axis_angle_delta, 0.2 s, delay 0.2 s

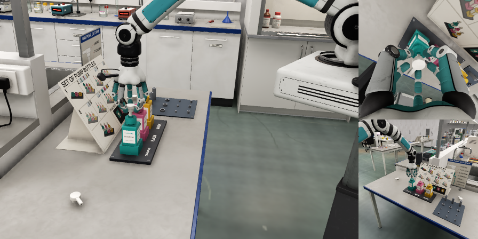R 635 303 184, 0 1 -100, 23 -97 -1, 44, tips 0 -30 147, 29 -9 146, 18 25 146, -18 24 146, -28 -9 146. Base. Camera -166 1035 633, 56 -71 -42, -77 -63 4

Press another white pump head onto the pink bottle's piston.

position: -0.1 -0.1 2.5; gripper: 4.4; thumb: 0.0 0.0 0.0; index: 0.0 0.0 0.0; middle: 0.0 0.0 0.0; ring: 0.0 0.0 0.0; little: 0.0 0.0 0.0
base: 0.0 0.0 0.0
